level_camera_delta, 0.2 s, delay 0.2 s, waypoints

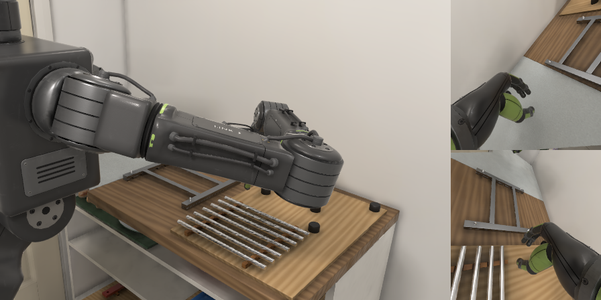R 64 459 961, 0 100 1, -31 0 95, 36, tips 15 21 124, 24 72 125, 7 73 125, -10 40 66, -22 39 60. L -301 422 1248, 0 100 -2, -89 0 -46, 28, tips 15 -25 125, 23 -68 126, 6 -69 126, -10 -40 66, -21 -39 59. Base. Camera 524, 1 37 93, 100 -4 0

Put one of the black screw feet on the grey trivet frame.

R504500502500507500499t500501499i500500500m500499500r500500499l500500500 L500500500500500500501t500499499i500499500m500500500r500500500l500500500 B500501500
